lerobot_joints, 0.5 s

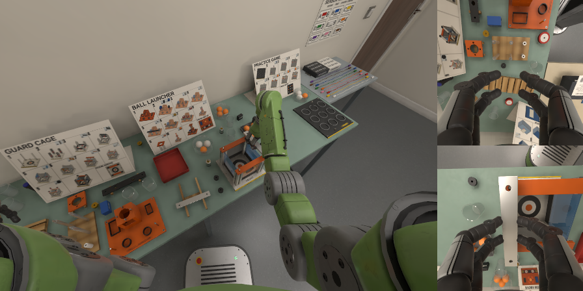R joints 2 13 44 53 125 142 5, 578 -215 180, 0 0 -100, -45 89 0, 20, tips 19 -18 146, 18 17 146, -18 18 145, -18 -18 146. L joints 70 -5 86 36 71 -161 28, 232 617 284, 0 -1 -100, -89 -46 0, 30, tips 18 23 146, 18 -23 147, -18 -23 147, -18 23 146. Torso joints 821. Base. Camera 106 -3 838, 58 -4 -81, -6 -100 0
{"right_j1.pos": 2.3, "right_j2.pos": 13.0, "right_j3.pos": 44.0, "right_j4.pos": 53.0, "right_j5.pos": 124.5, "right_j6.pos": 142.3, "right_j7.pos": 5.2, "right_grip.pos": 16, "right_thumb_x.pos": 18.7, "right_thumb_y.pos": -18.1, "right_thumb_z.pos": 145.6, "right_index_x.pos": 18.4, "right_index_y.pos": 17.4, "right_index_z.pos": 145.7, "right_middle_x.pos": -18.4, "right_middle_y.pos": 17.6, "right_middle_z.pos": 145.5, "right_ring_x.pos": -18.4, "right_ring_y.pos": -18.0, "right_ring_z.pos": 145.7, "left_j1.pos": 70.4, "left_j2.pos": -4.8, "left_j3.pos": 86.3, "left_j4.pos": 35.5, "left_j5.pos": 71.4, "left_j6.pos": -160.6, "left_j7.pos": 28.1, "left_grip.pos": 24, "left_thumb_x.pos": 18.3, "left_thumb_y.pos": 23.2, "left_thumb_z.pos": 146.2, "left_index_x.pos": 18.4, "left_index_y.pos": -23.3, "left_index_z.pos": 146.7, "left_middle_x.pos": -18.4, "left_middle_y.pos": -23.3, "left_middle_z.pos": 146.6, "left_ring_x.pos": -18.4, "left_ring_y.pos": 23.1, "left_ring_z.pos": 146.4, "t1.pos": 820.9, "forward.pos": 0.0, "left.pos": 0.0, "turn_left.pos": 0.0}

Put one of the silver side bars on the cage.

{"right_j1.pos": 1.9, "right_j2.pos": 12.7, "right_j3.pos": 42.5, "right_j4.pos": 53.9, "right_j5.pos": 125.1, "right_j6.pos": 140.7, "right_j7.pos": 7.0, "right_grip.pos": 4, "right_thumb_x.pos": 18.7, "right_thumb_y.pos": 4.5, "right_thumb_z.pos": 135.1, "right_index_x.pos": 18.4, "right_index_y.pos": -15.0, "right_index_z.pos": 128.0, "right_middle_x.pos": -18.4, "right_middle_y.pos": -14.3, "right_middle_z.pos": 129.5, "right_ring_x.pos": -18.4, "right_ring_y.pos": 15.8, "right_ring_z.pos": 127.6, "left_j1.pos": 70.4, "left_j2.pos": -4.8, "left_j3.pos": 86.3, "left_j4.pos": 35.5, "left_j5.pos": 71.4, "left_j6.pos": -160.6, "left_j7.pos": 28.1, "left_grip.pos": 24, "left_thumb_x.pos": 18.3, "left_thumb_y.pos": 23.2, "left_thumb_z.pos": 146.1, "left_index_x.pos": 18.4, "left_index_y.pos": -23.4, "left_index_z.pos": 146.7, "left_middle_x.pos": -18.4, "left_middle_y.pos": -22.7, "left_middle_z.pos": 146.5, "left_ring_x.pos": -18.4, "left_ring_y.pos": 23.2, "left_ring_z.pos": 146.4, "t1.pos": 821.0, "forward.pos": 0.1, "left.pos": -0.1, "turn_left.pos": 0.0}
